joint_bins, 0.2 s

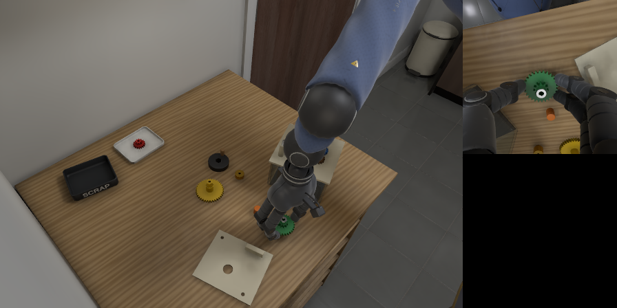R joints 117 19 -113 128 -64 12 127, 546 2 35, 0 0 -100, 35 94 0, 46, tips 0 -34 176, 15 33 178, -15 34 178. Torso joints 592. Base. Camera 387 428 754, 41 -53 -74, -77 -63 3

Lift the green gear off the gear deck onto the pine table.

128 128 128 128 128 128 128 52 128 123 130 128 132 129 128 132 129 128 128 128 128
